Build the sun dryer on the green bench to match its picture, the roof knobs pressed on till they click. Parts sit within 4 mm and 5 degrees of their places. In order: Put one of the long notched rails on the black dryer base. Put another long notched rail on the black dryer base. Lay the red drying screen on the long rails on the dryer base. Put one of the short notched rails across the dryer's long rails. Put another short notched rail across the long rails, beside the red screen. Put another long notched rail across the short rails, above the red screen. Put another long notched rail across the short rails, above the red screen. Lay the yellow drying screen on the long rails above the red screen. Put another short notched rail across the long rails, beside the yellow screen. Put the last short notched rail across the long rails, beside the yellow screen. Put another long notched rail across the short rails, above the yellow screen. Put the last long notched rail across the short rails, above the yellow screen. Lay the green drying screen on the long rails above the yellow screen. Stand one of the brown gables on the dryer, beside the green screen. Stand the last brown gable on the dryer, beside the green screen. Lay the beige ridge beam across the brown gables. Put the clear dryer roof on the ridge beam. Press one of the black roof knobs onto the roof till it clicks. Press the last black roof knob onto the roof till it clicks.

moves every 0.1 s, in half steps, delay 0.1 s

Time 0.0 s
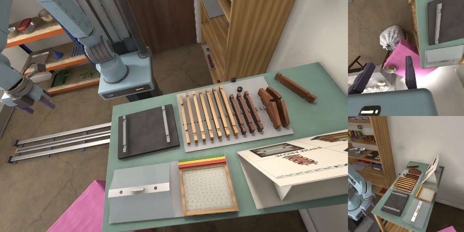C559 R374596322499600500599501512072e383522400

hold
B500503500
B500512500
B500525500
B500537499
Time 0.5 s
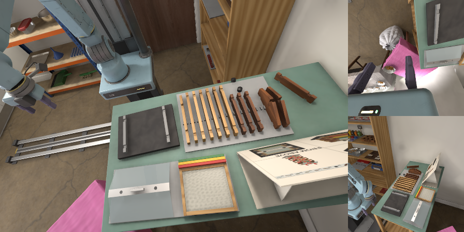C559 R376596322499600500599501512072e385522400

B500546499
B500554499
B500558499
B500561499
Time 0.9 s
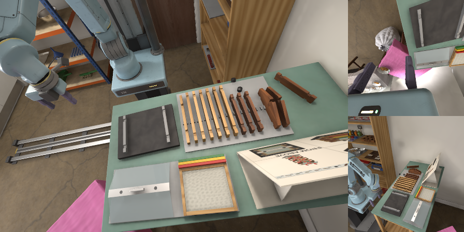C559 R397596325499600500599501512072e404522402

B500561499
B500559500
B499554500
B499547499
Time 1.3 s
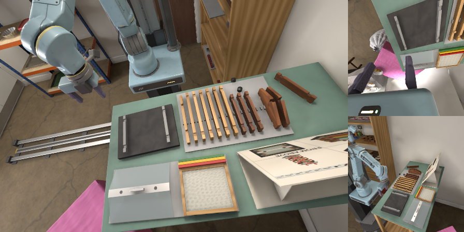C559 R423596328499600500599501512072e430522405

B500538499
B500527500
B500515500
hold
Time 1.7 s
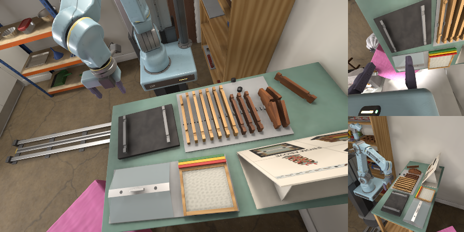C559 R438596330499600500599501511072e447522408

hold
hold
hold
hold
hold
